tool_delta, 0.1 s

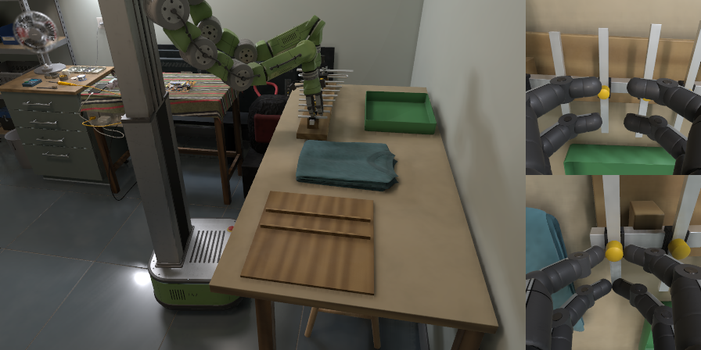R 193 708 1560, 18 98 -4, 21 0 98, 16, tips 18 -15 146, 18 17 146, -18 6 147, -18 -10 146. L 193 665 1758, -2 100 0, 19 0 98, 20, tips 18 18 130, 18 -18 130, -18 -18 130, -18 18 130. Base. Camera 827, -2 54 84, 100 4 0

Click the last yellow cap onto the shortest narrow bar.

R501500500500500500510t500495500i500506500m500510500r500492500 L500500500500500500500t500499500i500500500m500501499r500499500 B500500500
